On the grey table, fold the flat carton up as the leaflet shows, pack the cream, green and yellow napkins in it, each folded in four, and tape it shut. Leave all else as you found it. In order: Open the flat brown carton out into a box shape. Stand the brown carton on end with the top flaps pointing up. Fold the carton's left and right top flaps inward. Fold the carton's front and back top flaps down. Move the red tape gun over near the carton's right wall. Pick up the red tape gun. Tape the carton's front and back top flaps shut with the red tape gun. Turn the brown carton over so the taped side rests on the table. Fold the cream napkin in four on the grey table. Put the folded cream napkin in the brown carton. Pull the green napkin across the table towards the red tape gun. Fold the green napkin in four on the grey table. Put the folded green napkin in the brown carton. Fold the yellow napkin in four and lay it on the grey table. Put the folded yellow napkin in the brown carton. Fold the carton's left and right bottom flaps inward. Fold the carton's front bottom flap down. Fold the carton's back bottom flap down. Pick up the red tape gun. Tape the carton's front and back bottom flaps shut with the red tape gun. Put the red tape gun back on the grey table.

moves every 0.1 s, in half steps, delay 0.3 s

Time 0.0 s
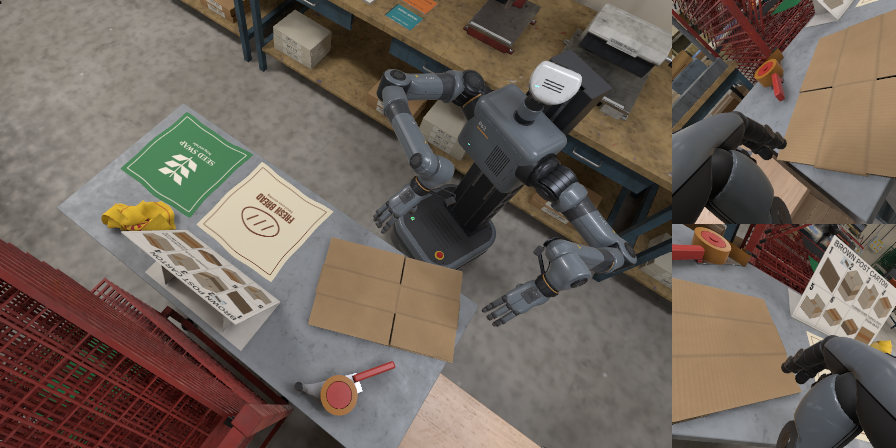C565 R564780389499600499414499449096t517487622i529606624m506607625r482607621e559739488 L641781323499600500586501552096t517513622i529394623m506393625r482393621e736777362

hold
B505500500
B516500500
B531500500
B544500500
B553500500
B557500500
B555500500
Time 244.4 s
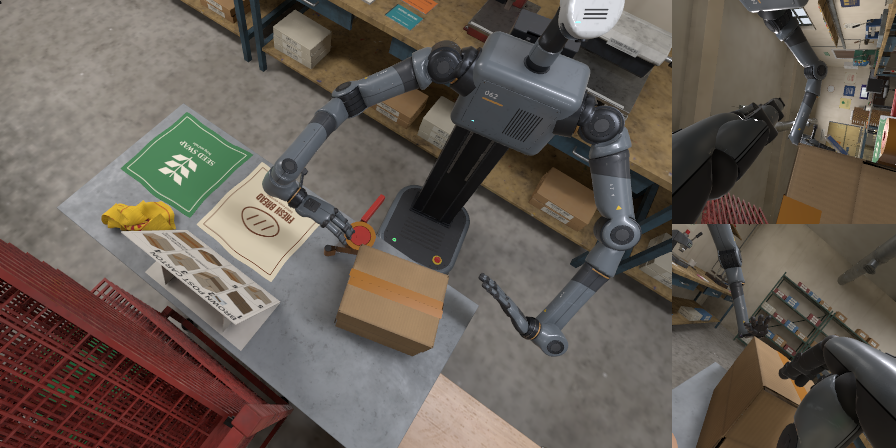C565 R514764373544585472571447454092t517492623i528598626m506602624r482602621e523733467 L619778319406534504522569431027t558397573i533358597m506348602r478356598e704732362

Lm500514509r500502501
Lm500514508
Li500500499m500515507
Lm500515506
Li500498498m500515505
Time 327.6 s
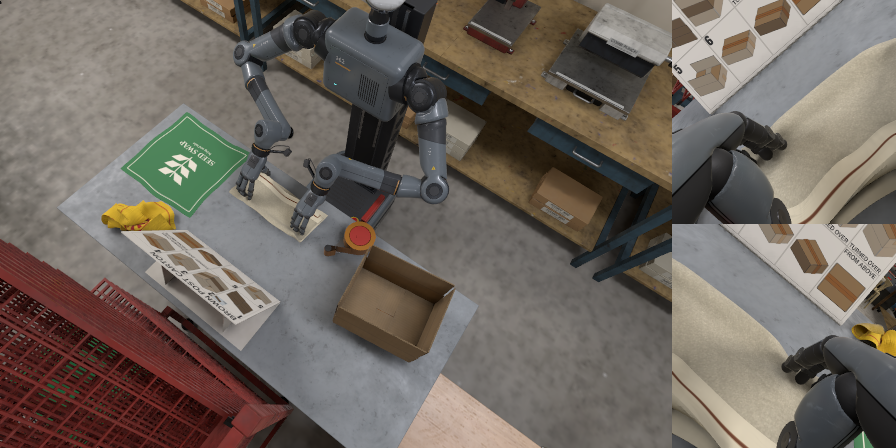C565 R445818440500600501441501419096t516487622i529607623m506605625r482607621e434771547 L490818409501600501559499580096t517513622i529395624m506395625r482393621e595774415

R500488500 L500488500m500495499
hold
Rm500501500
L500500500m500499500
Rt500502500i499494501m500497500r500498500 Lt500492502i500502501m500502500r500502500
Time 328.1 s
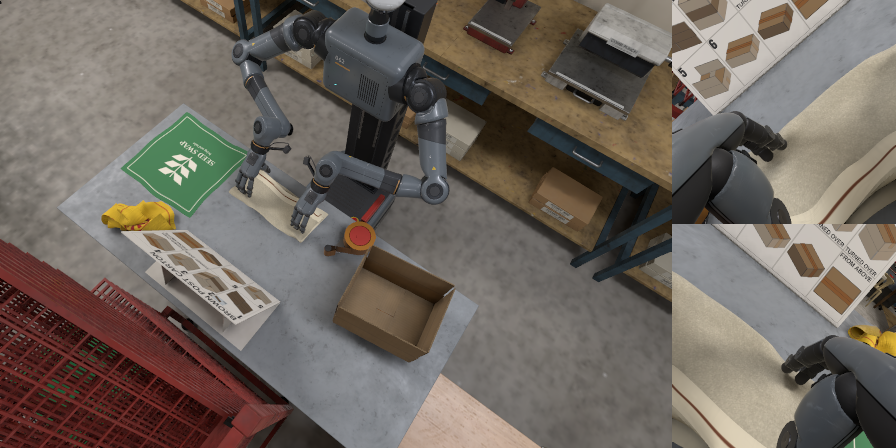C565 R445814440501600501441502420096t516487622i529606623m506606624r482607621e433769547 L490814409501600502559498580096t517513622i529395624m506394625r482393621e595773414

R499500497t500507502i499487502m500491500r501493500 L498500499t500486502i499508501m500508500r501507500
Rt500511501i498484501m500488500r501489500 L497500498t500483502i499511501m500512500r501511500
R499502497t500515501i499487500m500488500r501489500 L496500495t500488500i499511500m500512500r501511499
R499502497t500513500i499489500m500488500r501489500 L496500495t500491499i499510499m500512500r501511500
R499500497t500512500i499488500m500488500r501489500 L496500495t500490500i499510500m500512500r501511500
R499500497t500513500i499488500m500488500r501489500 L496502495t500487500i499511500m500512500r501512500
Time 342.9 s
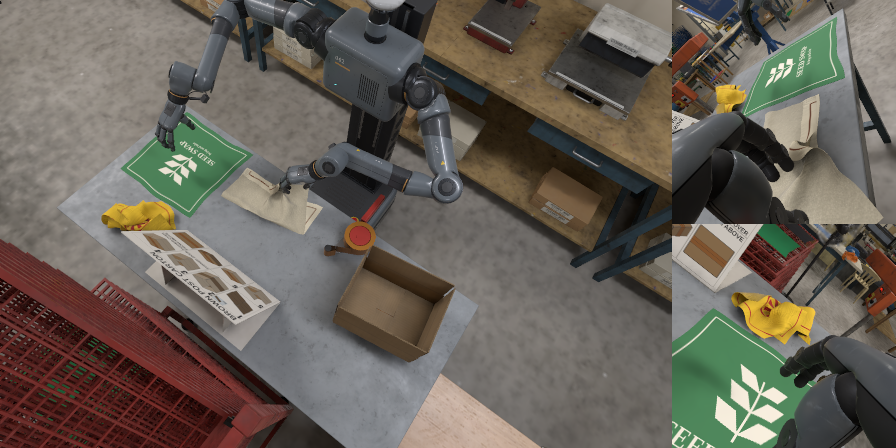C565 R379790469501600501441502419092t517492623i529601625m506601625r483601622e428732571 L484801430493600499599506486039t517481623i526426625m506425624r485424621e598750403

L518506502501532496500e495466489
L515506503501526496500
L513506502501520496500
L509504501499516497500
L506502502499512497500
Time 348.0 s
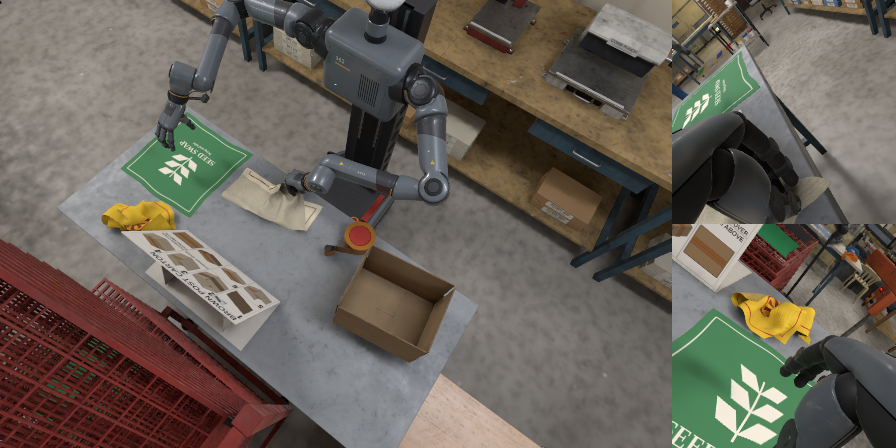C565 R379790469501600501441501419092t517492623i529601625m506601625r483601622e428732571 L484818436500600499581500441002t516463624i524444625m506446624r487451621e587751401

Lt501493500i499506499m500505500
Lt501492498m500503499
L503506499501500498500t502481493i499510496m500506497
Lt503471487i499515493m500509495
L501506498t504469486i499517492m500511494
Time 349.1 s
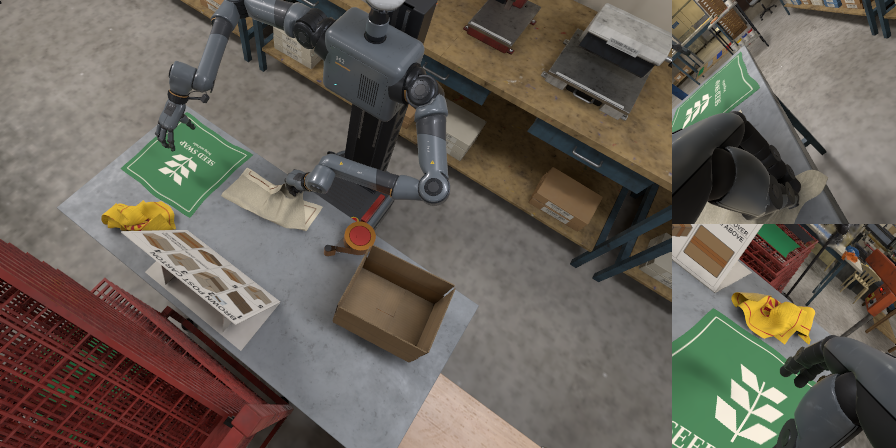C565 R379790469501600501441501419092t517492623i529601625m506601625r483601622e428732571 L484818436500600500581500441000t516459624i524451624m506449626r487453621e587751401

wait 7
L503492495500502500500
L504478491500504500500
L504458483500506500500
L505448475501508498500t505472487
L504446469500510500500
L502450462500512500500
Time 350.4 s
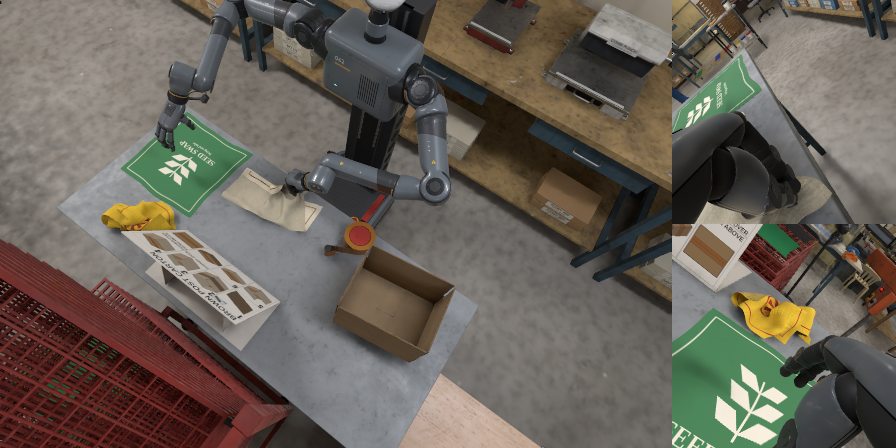C565 R379790469501600501441502419092t517492623i529601625m506601625r483601622e428732571 L485813434500600500579500439000t515458624i524451625m506448626r487453621e588747400

L500454458500514500500
L499456456501514498500
L497458454501512498500
L494460452500512500500
L489466449500512500500
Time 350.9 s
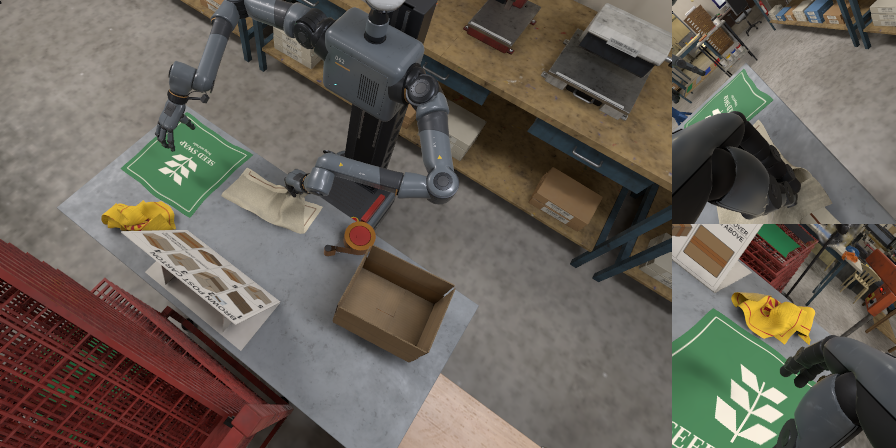C565 R379790469501600501441502419092t517492623i529601625m506601625r483601622e428732571 L485800424500600500572500430000t515457624i524451625m506448627r487453621e588740398

L485470448500514500500
L483474447500514500500
L479476446500514500500
L477480445498512499500e455490498
L475482449498512499500e454488500
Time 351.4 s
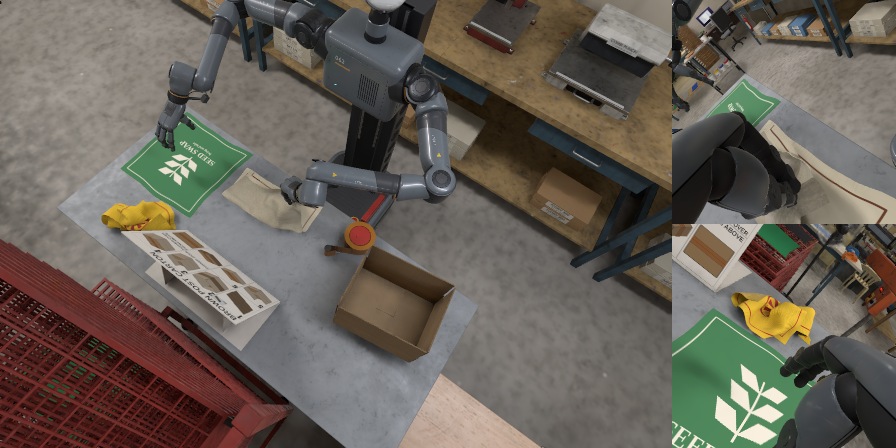C565 R379790469501600501441502419092t517492623i529601625m506601625r483601622e428732571 L482791410500600500562500422000t515457624i524451625m506448627r487453621e583737397

L477488455500510500500e457496502
L481494465500508500500e466498503
L485496475
L491496484500502500500t502501500i500499500m500498499r500496500
L497498491500502500500i500498500
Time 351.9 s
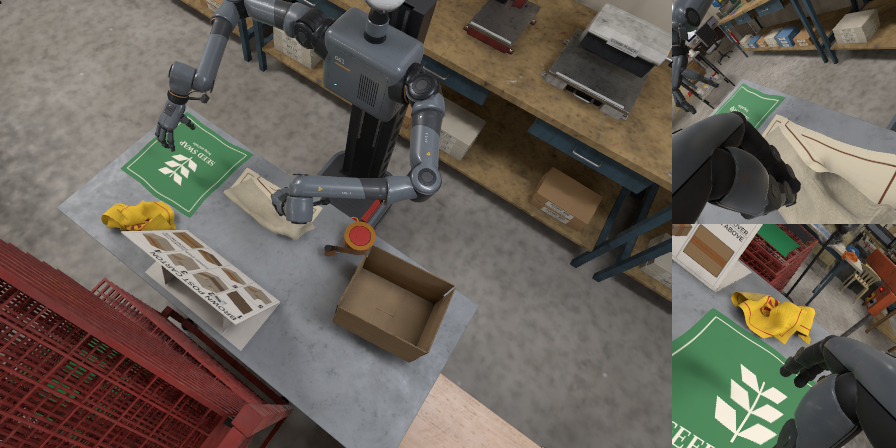C565 R379790469501600501441502419092t517492623i529601625m506601625r483601622e428732571 L476787397500600500554500416000t515456624i524450625m506451626r487453621e572736397

Lm500499499
L500500500t502493498i500504499m500502499
Lt502490496i499506497m500503498
Lt501494498i500504498m500502499
Lt501499499i500502499m500501499
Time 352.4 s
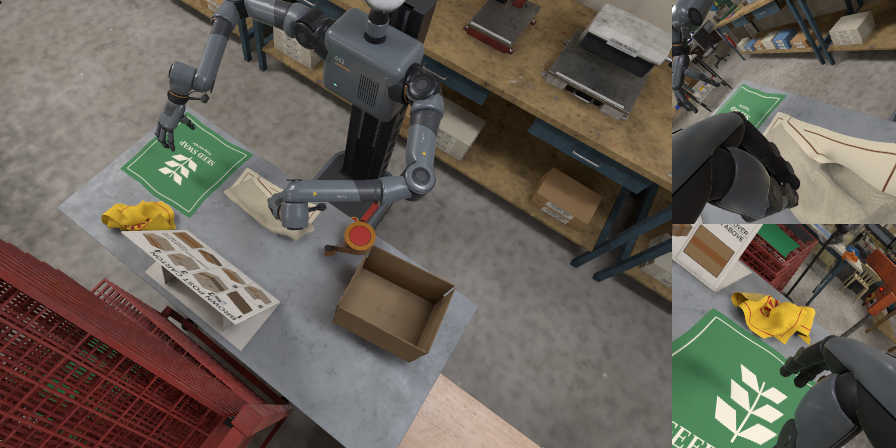C565 R379790469501600501441502419092t517492623i529601625m506601625r483601622e428732571 L475786395501600500553500415000t516458624i524448625m506448625r487449621e569735397

Lt501498499
Lt501497499
Lt501496499i500503499
R504502498t500504500i500496500m500497500r500498499 L502500501500498500500i500502499r500499500
R515502496497494501500t500509500i499490500m500491500r501493499 L505504506500492500500t500505501i501494501m500493501r499491501
R530504492497488501500t500512500i499487500m500488500r501489500 L509508511500484500500t500520501i502480501m500482501r498480501
R547508489497482501500t500511500i499488500m500488500r501488500 L516510519500476500500t500528500i502477500m500474500r498478500
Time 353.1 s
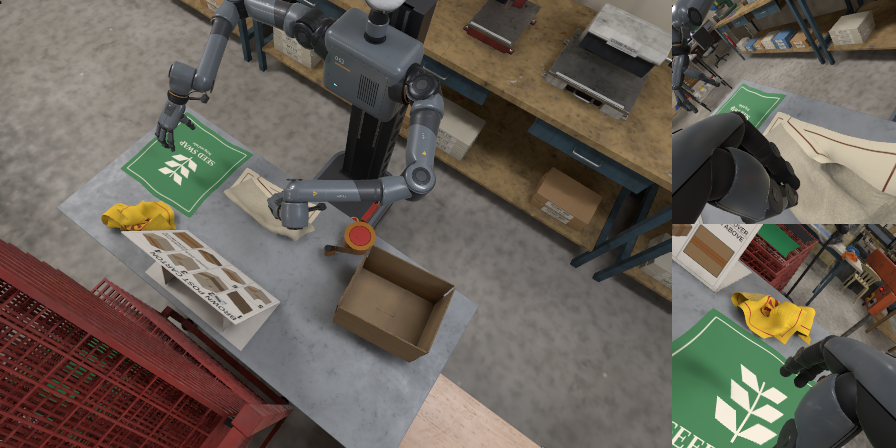C565 R379790469501600501441502419092t517493624i529600625m506601625r483601622e428732571 L475786395501600500553500415000t516458623i524448625m506449624r487449621e569735397

R556508485497476501500t500511500i499488500m500488500r501487500 L520512524500470500500t500523499i502484499m500481499r498480499
R561510486497474501500t500512500i499488500m500488500r501488500 L522516525500470500500t501513499i501488499m500487499
R560512483497474501500t500511500i499488500m500488500r501488500 L522518525500470500500
R560514483497476501500t500510500i499488500m500488500r501488500 L520518524500468500500
R560514483497476501500t500509500i499488500m500488500r501488500 L520518524500468500500e547492503
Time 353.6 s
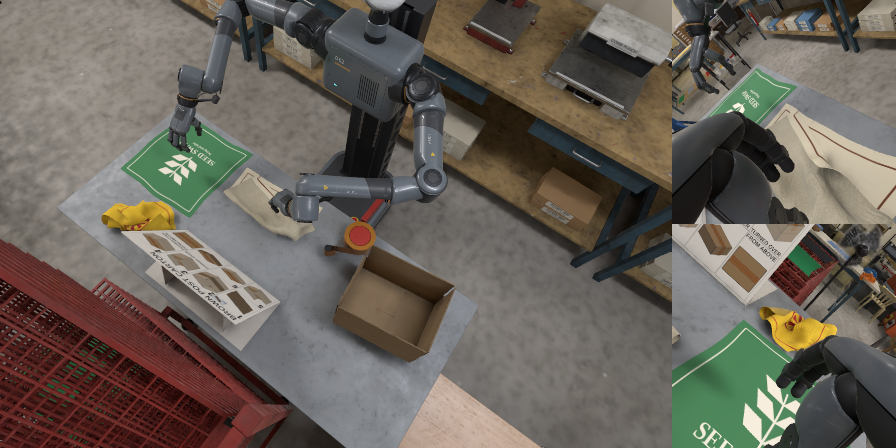C565 R391792465500600499457499410054t517511624i527580625m506582625r484582621e429732573 L479789400501600500571500429045t516485623i526424625m506423624r485422621e580736397

R559516485497474501500t500509500i499489500m500488500r501488500 L522518525500468500500e544488503
R559514485497474501500t500510500i499495500m500494500r501493500 L521520526500470500500
R559514485498478499500t500510500i500496500m500494500r500495500 L519520525500472500500
R557516484498480499500t500504499i500496499m500498499r500497500 L520518524500474500500
R557516484497480501500t501511496i499491497m500494498 L522520525500476500500
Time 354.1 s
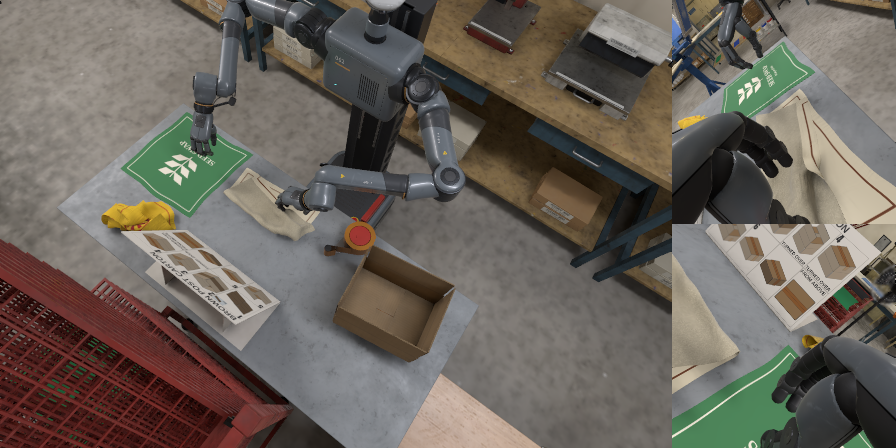C565 R407796461500600497479497402022t517525624i525563625m506564625r486565621e430734573 L485795406501600500588499453050t517487623i527420625m506420624r484420621e593734398

R560516483497480501500t500503499i500499499m500499499 L521520526500476500500
R559516485498480499500t501510498i500497499m500498500r500499500 L519522525500476500500
R557516484497480501500t501515495i500494498m500497499 L520522524500476500500
R555520484497480501500t502519493i499490497m500495498 L519524522500474500500
R551520486496478499500t499491503i500505502m500502501 L517524521500470500500
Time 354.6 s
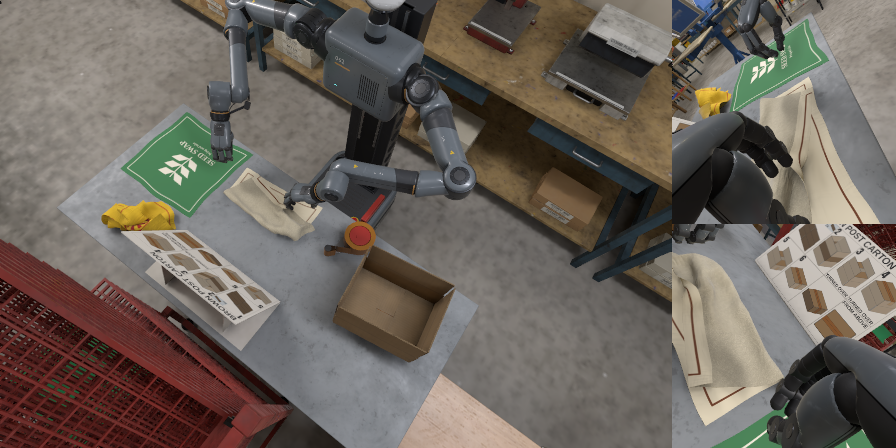C565 R423801457501600495498495400007t517536622i525558623m506560624r486562621e430739572 L490800413500600500597500475050t517487623i527420625m506420624r484420621e601736400

R538520490496476499500 L513524516500470500500
R526522494497478501500 L509524511500474500500
R512528496498488499500 L503528507500484500500
R503530499i500501500 L502532501
R499526502 L500528500
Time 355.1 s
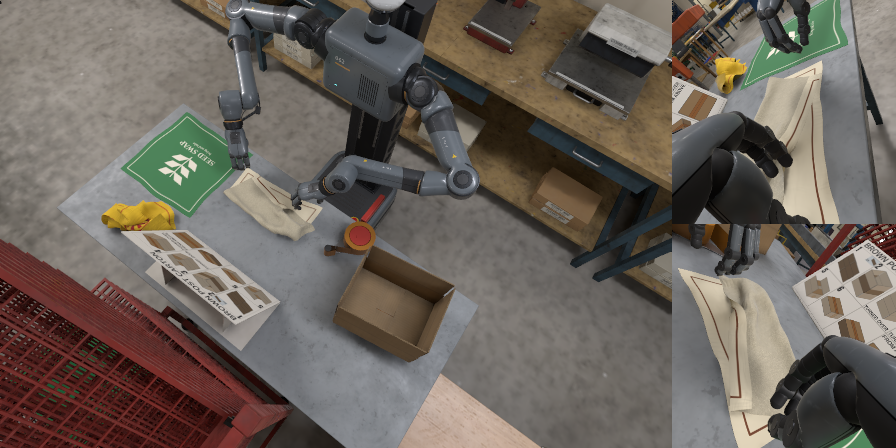C565 R435806453501600492518492402010t517534623i525560624m506561624r486561621e429745569 L494806418500600500600500501050t517487623i527420625m506420624r484420621e606744403

R500520500 L500520500
L500510500
R500502500
hold
hold
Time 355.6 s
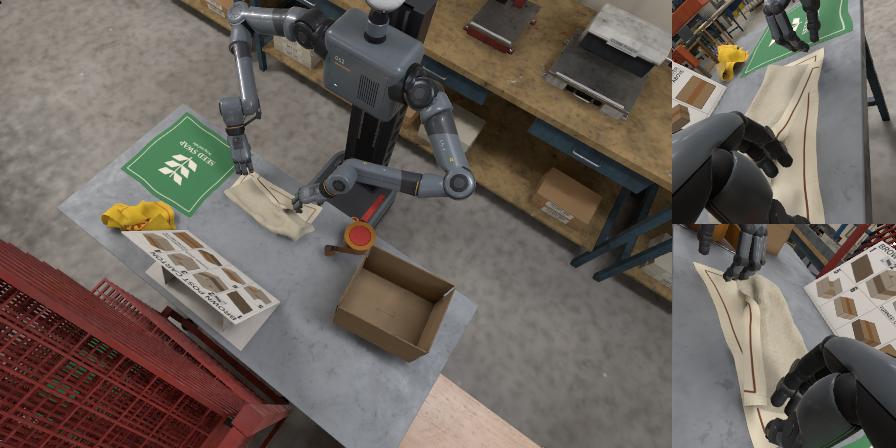C565 R435812453502600492520492402012t517533624i525561624m506561624r486561621e430748568 L494812418500600500600500503050t517487623i527420625m506420624r484420621e606748404

hold
R497510501 L498510499
R493522503 L498520499
R493526503 L498524499
R493524503 L497522498
R496514502 L498514499
hold
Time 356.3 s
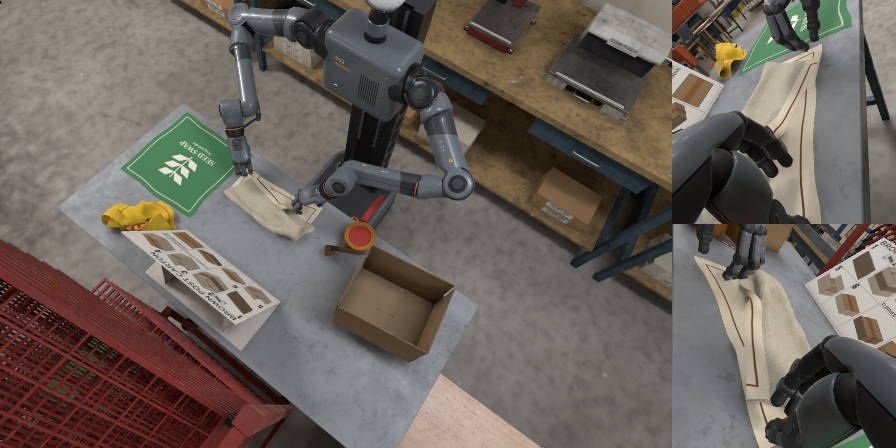C565 R434816454502600492520492402012t517532624i525561624m506561624r486561621e430750568 L493816418500600501600500503050t517487623i527420625m506420624r484420621e605750405

hold
hold
R500502500 L500502500
hold
R500504500 L500504500
L500504500
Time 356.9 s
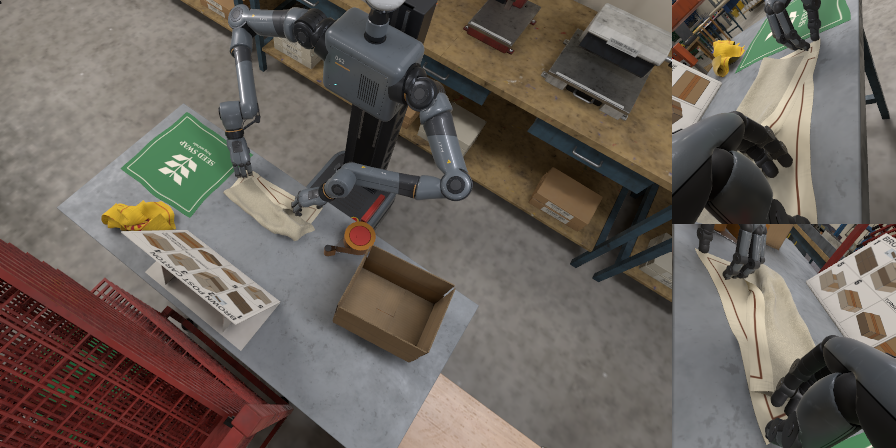C565 R434818454502600492520492402012t517532624i525561624m506561624r486561621e431751568 L493818418500600500600500503050t517487623i527420625m506420624r484420621e605751405

R501504498
L501504498
R500504500
hold
L500504500
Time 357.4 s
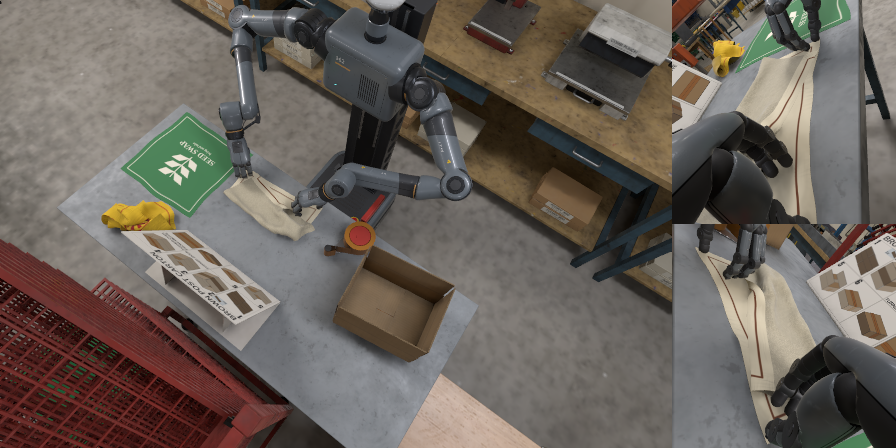C565 R434818454502600492520492402012t517532624i525561624m506561624r486561621e431752567 L493818418500600500600500503050t517487623i527420625m506420624r484420621e605751405

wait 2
Rt500494500i501506500m500506500r499506500
R501504496502500501500t500486499i501511500m500511500r499510500
R502504494t500478499i501516500m500514500r499512500
R502502494503500499500t500475499i501515500m500515500r499514500
R501504496t500479499r499511500
R501504496t500485499
R501504496502500501500
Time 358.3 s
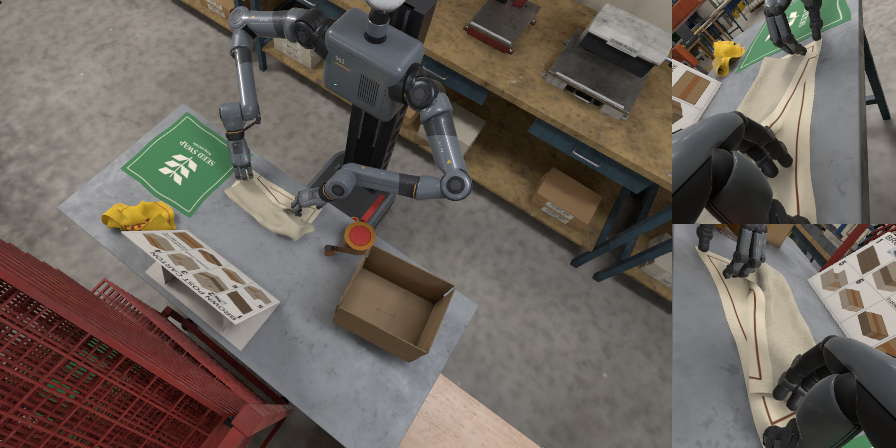C565 R434818453501600493520493402038t517519623i526574625m506573625r485572621e430753566 L493818418500600500600500503050t517487623i527420625m506420624r484420621e605751405

R499504494t500495500
R499504494503500499500t500499500
R499504494t499502501
R501502496t499504501
R501502496502500501500t499506501
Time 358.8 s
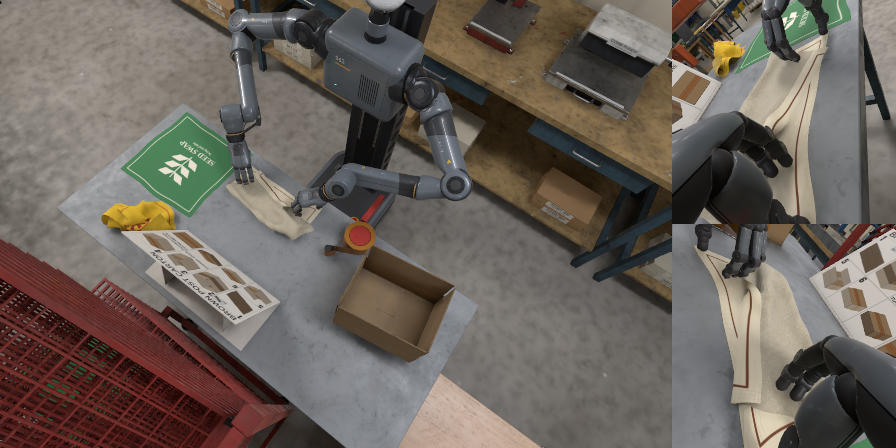C565 R435818451501600495520494402062t517503622i527581624m506581624r484581621e430754565 L493818418500600500600500503050t517487623i527420625m506420624r484420621e605751405

R500504493t499507500
R500502493t500508500
R502502494500498500500t500508500
R502502494
R500502493502500501500t500505501
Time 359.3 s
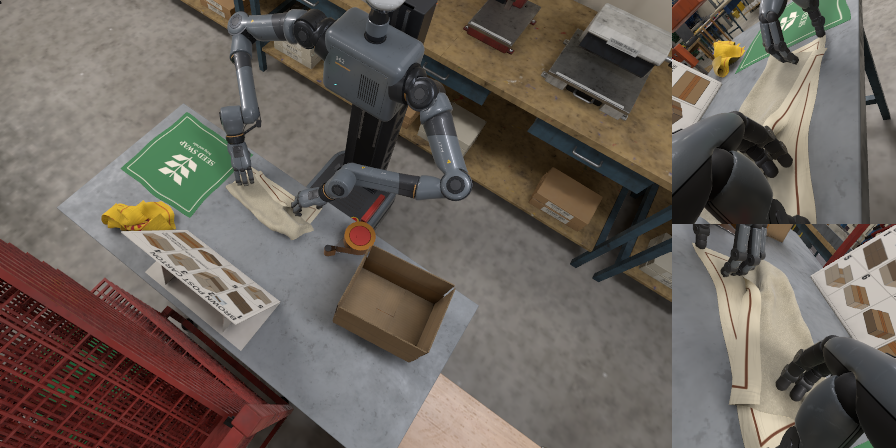C565 R435819450501600497520497402058t516507623i527581624m506581624r484581621e430755563 L493818418500600500600500503050t517487623i527420625m506420624r484420621e605751405

hold
Rt500503501
hold
R500504500498500499500t501502500
hold
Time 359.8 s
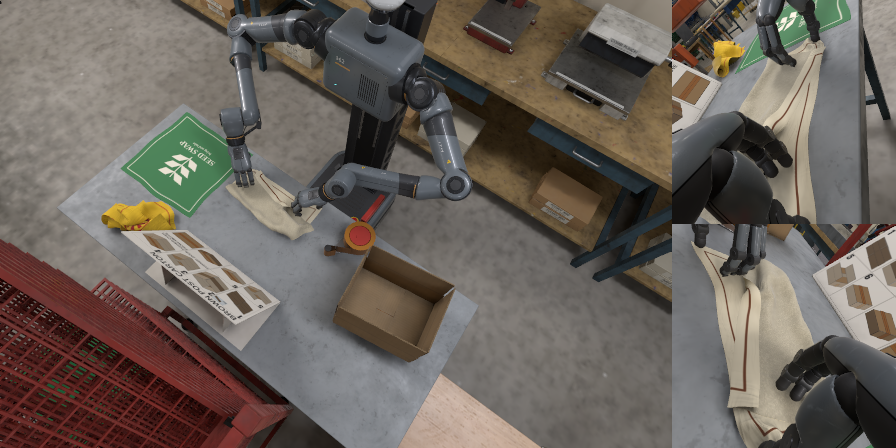C565 R435818449500600498520498402051t516513624i527581624m506581624r484581621e429756561 L493818418500600500600500503050t517487623i527420625m506420624r484420621e605751405

hold
R500504500501500498500t501501500
R500504500504500501500
R498506499504500501500
R500504500t501500500
hold
Rt500499500
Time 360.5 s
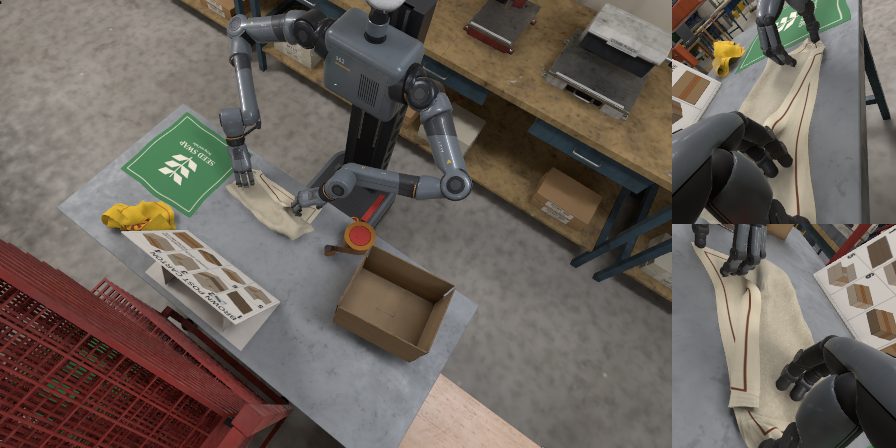C565 R435819449500600499520499402051t517514624i527581624m506581624r484581621e429756561 L493818418500600500600500503050t517487623i527420625m506420624r484420621e605751405

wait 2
R499504497t500493500i500505501m500506501r500505500
R500504493t500485499i501511500m500513500r499511500
R502504489t500478499i501515500m500521500r499515500
R502504489t500481499i502516500m500525499r499513500
R501504491498500499500t500491500i501510500m500521498r499510500
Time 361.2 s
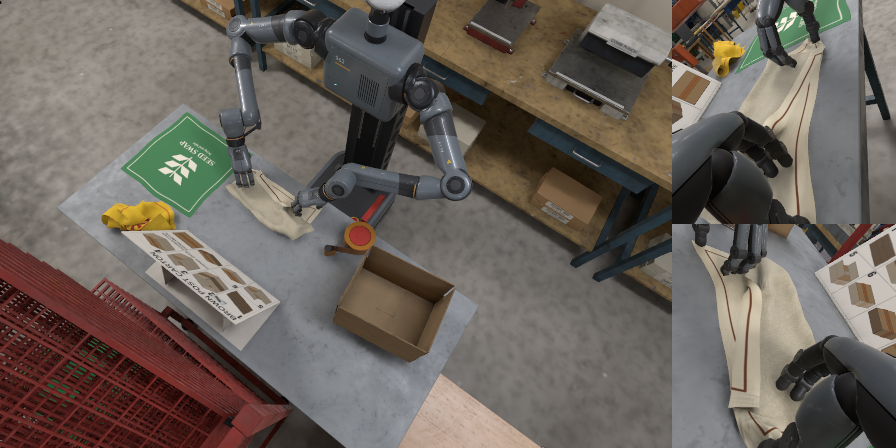C565 R435819448500600500520500402056t517511624i527583625m506583624r484584621e429756560 L493818418500600500600500503050t517487623i527420625m506420624r484420621e605751405

R500504493t500499500m500514498
R502502494m500506499
R502502494m500494501 Li500499500
R500504493m500489502
R501504491t500501501
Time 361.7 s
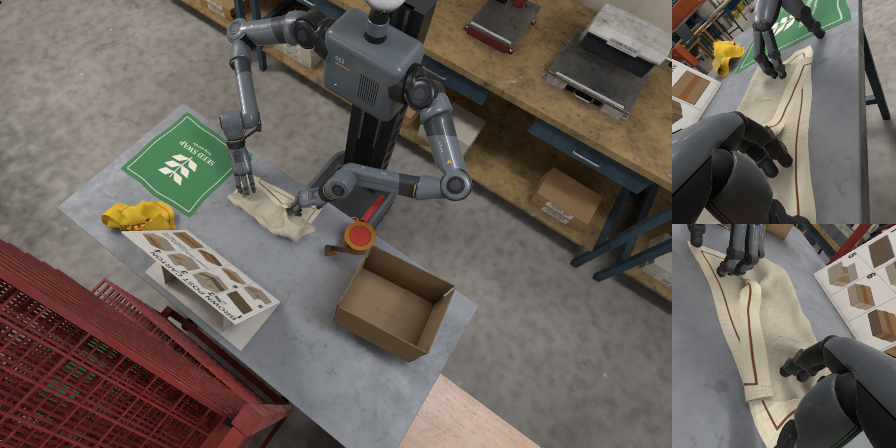C565 R436819446501600499520499402096t517491623i529601625m506612623r483601621e429758558 L493818418500600500600500503050t517487623i527420625m506420624r484420621e605751405

R500504493500500500500m500494501
R501504496500500500500m500495501
R499504497m500495501
Rt500502501
hold
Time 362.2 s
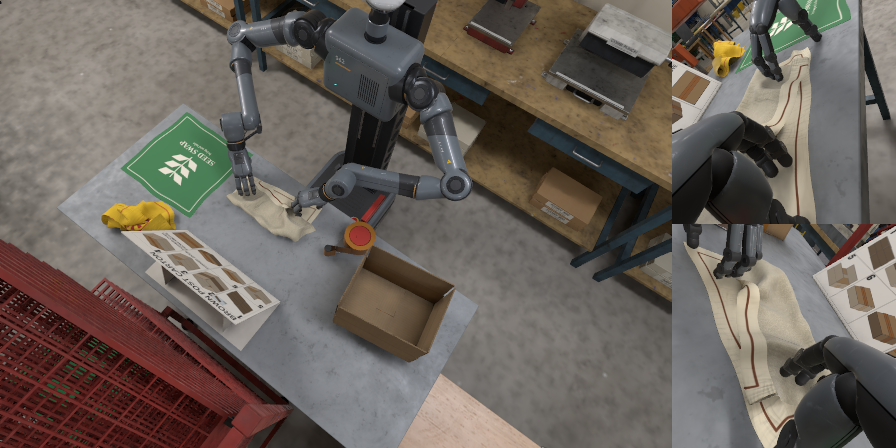C565 R436819444501600498520498402094t517492623i529601625m506603624r483601621e429759557 L493818418500600500600500503050t517487623i527420625m506420624r484420621e605751405

Lm500501501
hold
R499498502
R499488502
R500480500 Li500501500
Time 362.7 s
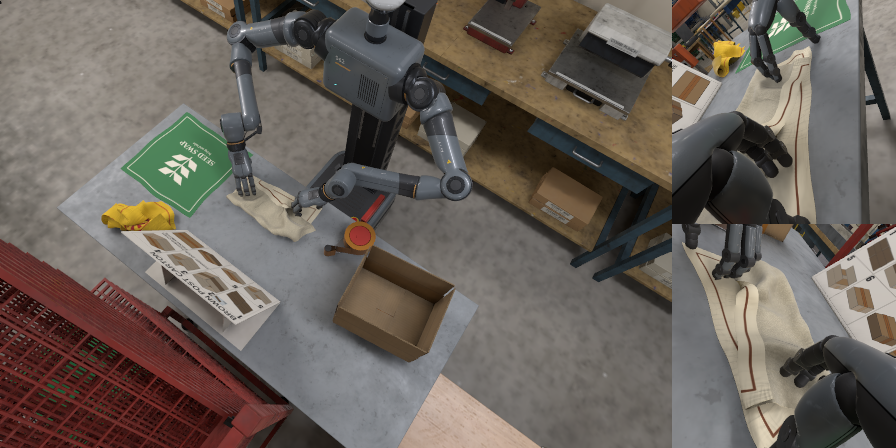C565 R436819444501600498521498402092t517493624i529601625m506601625r483601621e429759557 L493818418500600500600500503050t517487623i527420625m506420625r484420621e605751405

R500478500t500499500m500501500
R501484498m500502500 Lm500499500
hold
R500498500
hold
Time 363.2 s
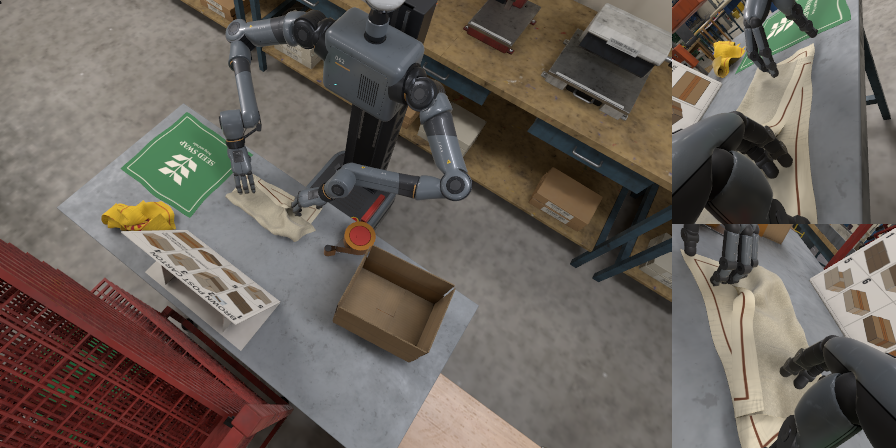C565 R436815444501600498520498402090t517493624i529601625m506599625r483601621e428757557 L493818418500600500600500503050t517487623i527420625m506421625r484420621e605751405

hold
R497500501500504500500t500505500i500495500m500496500r500495500
R494500501500510500500t500511500i499489500m500490500r501490500
R496500499500514500500t500511500i499489500m500489500r501489500
R496500499500514500500t500510500i499490500m500489500r501489500
R496500499502512501500t500511500i499490500m500488500r501489500
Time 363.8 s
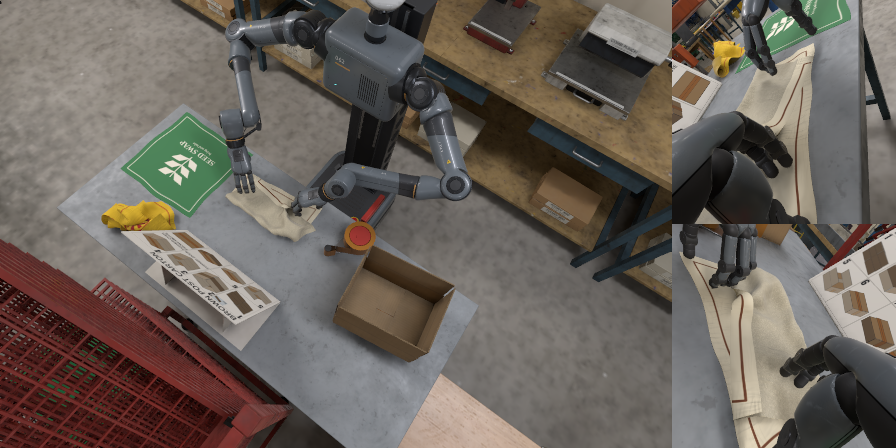C565 R436814444501600498518498402086t517496624i528597625m506599625r483598621e429757557 L493818418500600500600500503050t517487623i527420625m506420624r484420621e605751405

R494500501502512501500t500511500i499490500m500488500r501489500
R494500501500512500500t500510500i499490500m500488500r501489500
R494500501500512500500t500508500i500496500m500494500r500495500 Lm500499501
R496500499501514498500t500502500i500495500m500496500r500495500
R496500499503514499500t500502500
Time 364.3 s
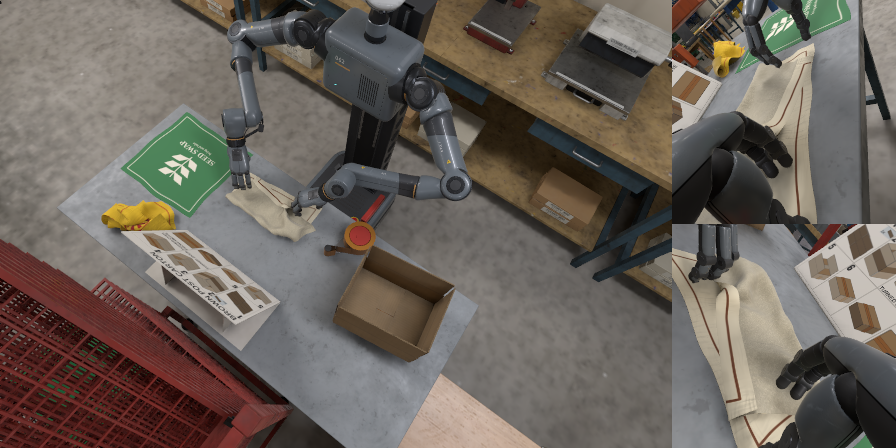C565 R434814444500600499506499400051t517513624i527580625m506580625r484580621e430759558 L493818418500600500600500503050t517487623i527420625m506420624r484420621e605751405

R494500501502512501500t500501499i500496499m500498499
R496500499500512500500t500509499i500494499m500497499
R496500499500512500500t500501500i500500499m500500499
R494500501502512501500i500502500m500501500
R494500501502512501500
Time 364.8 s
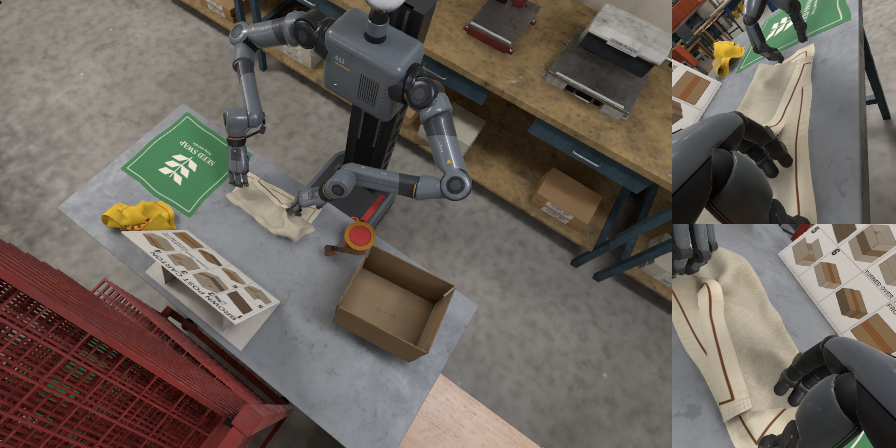C565 R433814444500600500494500400038t517519624i526573625m506573625r485574621e431762559 L493818418500600500600500503050t517487623i527420625m506420625r484420621e605751405

R496502499500512500500 Lm500498500
R496508499500508500500
R498514499
R500516500
R500514500
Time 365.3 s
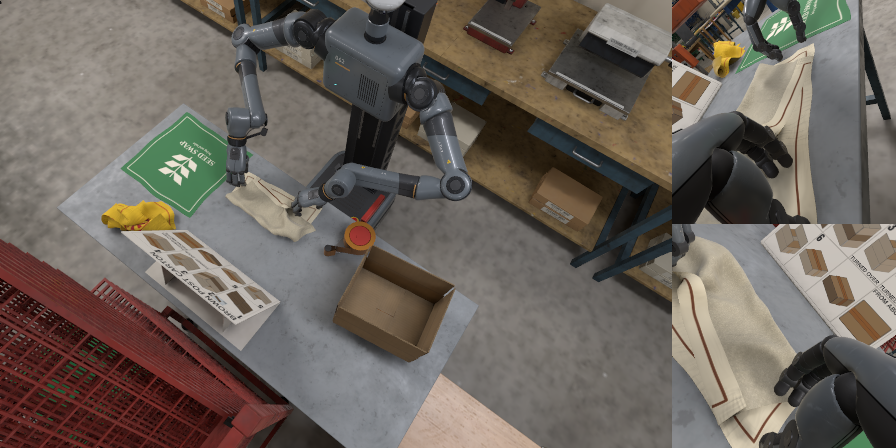C565 R432815445500600500483500402038t517520624i526574624m506574624r485574621e433764559 L493818418500600500600500503050t517487623i527420625m506420625r484420621e605751405

R500512500
R500508500
hold
Lm500499501
hold
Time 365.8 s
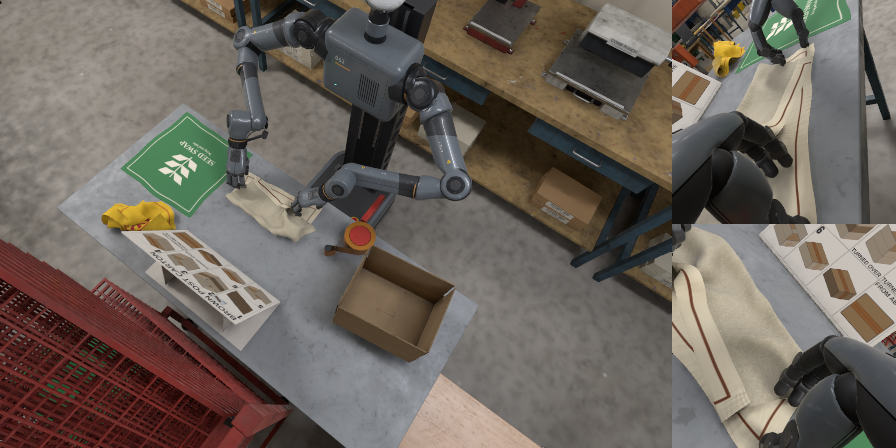C565 R432818445500600500482500402038t517519624i526574624m506574624r485574621e434766559 L493818418500600500600500503050t517487623i527420625m506420624r484420621e605751405

hold
R500502500
R500504500 L503506499
R500506500
R500506500 L501508498
R500508500
hold
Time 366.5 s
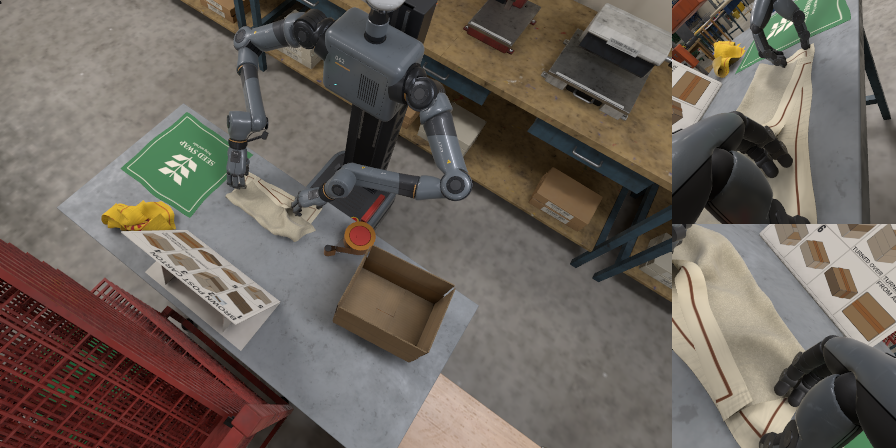C565 R432819445500600500482500402038t517519624i526574624m506574624r485574621e434766559 L493818418500600500600500503050t517487623i527420625m506419625r484420621e605751405

Li500499500
hold
Ri500500501
Rt500506500i500496501m500496501r501494500 L498508499t500495500i500505500m500505500r500505500
R498506499m500496500 L496508499
R499508497i499494500m500495500r501494500 L493506500t500495500m500505500r500505500
Rt500505500i499492500m500494500r501494499 L494508498t500496500i500505500m500505500r500505500
R500508500t500504500i499493499r501494500 L494508498t500496500i500505500m500505500r500505500
Rt500504500i499492499m500495500r501494500 L494506498t500496500i500504500m500505500r500505500
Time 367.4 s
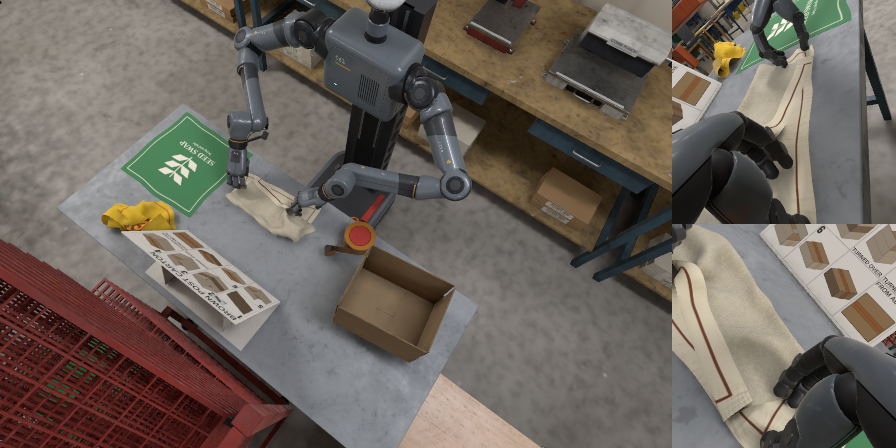C565 R431818444500600500482500402031t517524624i526572625m506570625r485569621e434766558 L492818418499600500600501503044t517484624i526424625m506424625r485424621e604752405

R498508499t500504500i499493500m500494500r500495500 L494506498t500496500i500505500m500505500r500505500
Rt500505500m500494500r501494500 L494506498t500495500i500504500m500505500r500505500
Rt500506500i499494500m500494500r501494500 L495508497t500495500i500504500m500505500r500505500
R497508501t500506500i499493500m500494500r500494500 L497508498t500495500i500504500m500505500r500505500
Rt500506499i499493499m500494499r501494500 L497506498t500494500i500504500m500505500r500505500
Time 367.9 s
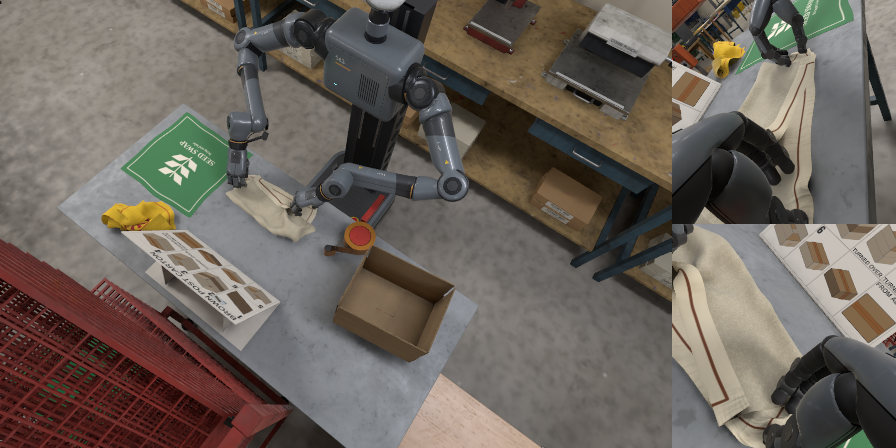C565 R432818444500600500482500402017t517529624i525562625m506562625r486560621e434766558 L490818418500600500600500503033t517480624i526430625m506431624r486432621e602753405

Rt500506499i499492499m500494499r501494500 L496506499t500494500i500504500m500505500r500505500
Rt500506500i499492499m500494500r501494500 L496506499t500494500i500504500m500505500r500505500
R500506500m500495500 L497506498t501494500i500504500m500505500r500505500
Rt500506500i500495499m500494500 L497508498t501493500i500505500m500505500r500505500
R497508501t500508497i500495498m500497498 L498506499t500493499i500505500m500505500r500505500
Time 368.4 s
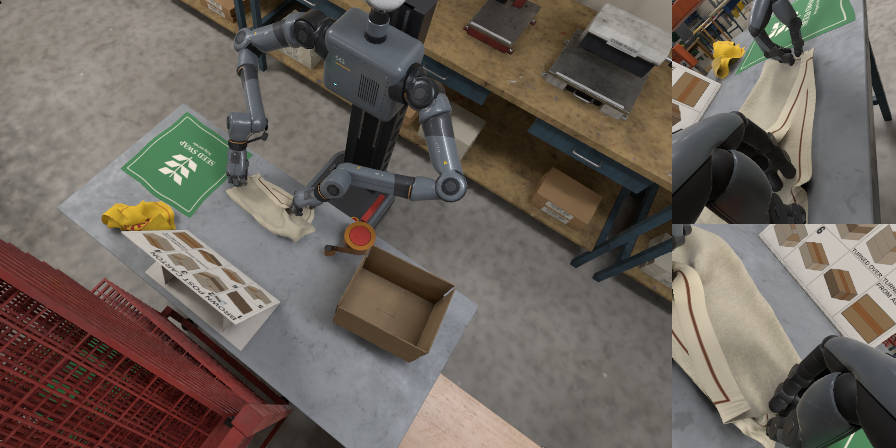C565 R431818443500600500482500402001t517536624i524553625m506554625r487551622e434766557 L489818418500600500600500503021t516475624i525436625m506439625r486439621e601753404

Rt502519493i499489496m500494497 Lt500492499i500505500m500505500r500505500
Rt503529488i499485493m500490495 Lt500492499i499505500m500505500r500506500
Rt504531487i499485493 Li499506500m500505500r501506500
Lt500495500i499506500m500505500
Lt500496500i499507499m500504499
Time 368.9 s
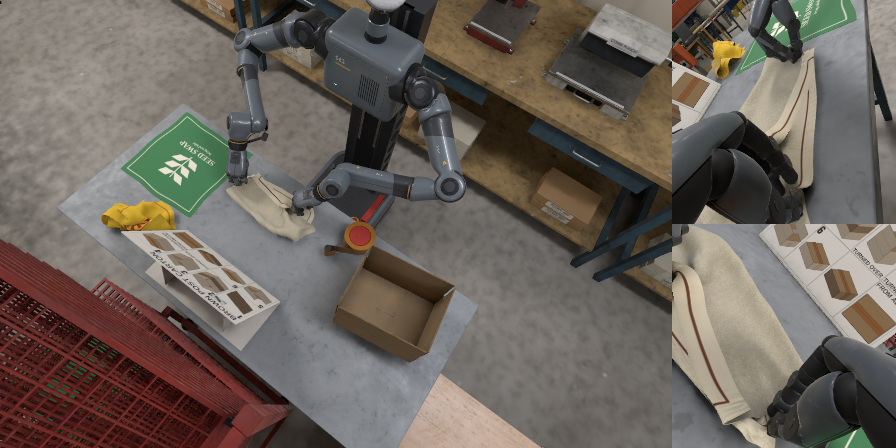C565 R431818443500600500482500402000t516537624i523547624m506551625r487548621e434766557 L489818418500600500600500503006t516467624i525442625m506446625r487447621e600753404

R499506502 L501504498t500495500i499507499m500503500
R500496500 L501490496t501494500i500504499
R499482497 L500474493t501493500i500503499
R502464494 L498456489t501492499
R503452495 L496444485497500501500t501490496i499508497m500503498
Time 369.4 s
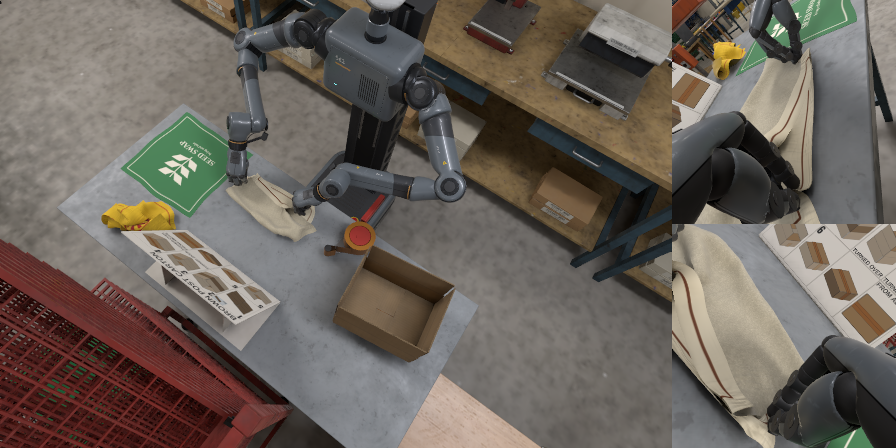C565 R431818443500600500482500402000t517538624i524548624m506551626r487548621e434766557 L489818418500600501600500503000t516462624i524447626m506452625r487452621e601753404

R504448498499500502500 L496440488497498501500t502480492i499514495m500506496
R502446497496500502500 L495442487496496502500t504472487i498519492m500509495
R502446497495500504500 L495444487495494504500t504470487i498519492
R501446498494500505500 L496444485493494507500
R503444499493500507500 L496442485493494507500
